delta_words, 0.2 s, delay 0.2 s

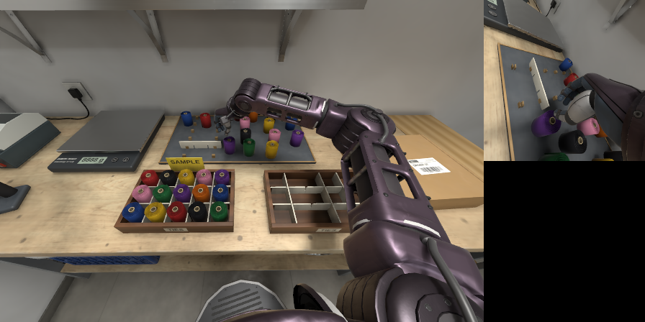R -66 350 474, -7 99 8, -66 -10 75, 16, tips 13 25 104, 20 54 105, 5 54 105, -8 34 55, -18 33 50. Base. Camera 461, 0 73 68, 100 0 0

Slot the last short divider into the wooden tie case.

R left 49 away 22 cw 17t500499500i500501500m501500500r500500500l500500500 B500500500
